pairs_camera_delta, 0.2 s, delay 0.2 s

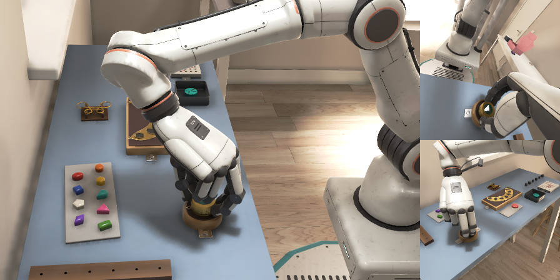R -12 107 952, -7 81 58, 93 26 -26, 40, tips 22 36 176, 33 97 178, 8 97 178, -14 61 79, -31 59 72. Base. Camera 684, 8 -81 -57

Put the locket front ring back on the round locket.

position x=+0 y=+0 z=+0 rotation rx=+0.7 ry=-8.3 rz=-5.5 grip=+12 thumb thumb_x=+0 thumb_y=-8 thumb_z=+0 index index_x=+0 index_y=+7 index_z=+0 middle middle_x=+0 middle_y=+7 middle_z=+0 ring ring_x=+0 ring_y=-1 ring_z=+2 little little_x=+0 little_y=-1 little_z=+2 | base forward=+0 left=+0 turn_left=+0.0
